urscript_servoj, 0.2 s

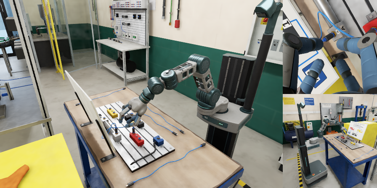R joints 2 6 24 88 23 32 -112, 753 -196 146, 47 -40 -79, 17 92 -36, 40, tips 0 -29 157, 29 0 158, 0 29 157, -29 0 157. Torso joints 536. Base. Camera 1248 473 706, -61 -66 -43, -73 68 -1
servoj([0.0354, 0.1078, 0.4131, 1.5432, 0.3940, 0.5599, -1.9561])
rq_move(192)
set_thumb([0.000, -0.029, 0.157])
set_index([0.029, 0.000, 0.158])
set_middle([0.000, 0.029, 0.157])
set_ring([-0.029, 0.000, 0.157])
set_torso([0.536])
set_base([0.000, 0.000, 0.0000])

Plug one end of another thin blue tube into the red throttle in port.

servoj([-0.0083, 0.1131, 0.3868, 1.4688, 0.4425, 0.6616, -1.7393])
set_thumb([0.000, -0.030, 0.157])
set_index([0.029, 0.000, 0.157])
set_base([0.000, 0.000, -0.0001])
